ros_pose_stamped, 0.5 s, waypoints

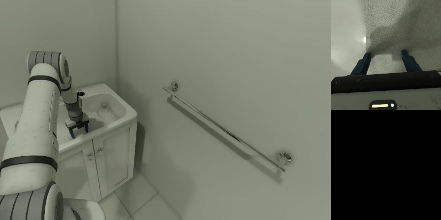R 630 178 721, -1 0 -100, 70 -71 0, 70. Camera -71 -216 1532, 78 -9 -62, 2 -99 16
pose: {position: {x: 0.6299, y: 0.1783, z: 0.7215}, orientation: {x: -0.925, y: -0.380, z: 0.003, w: 0.001}}
gripper: {position: 0.0700}

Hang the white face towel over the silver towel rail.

pose: {position: {x: 0.6298, y: 0.1782, z: 0.7137}, orientation: {x: -0.925, y: -0.380, z: 0.003, w: 0.001}}
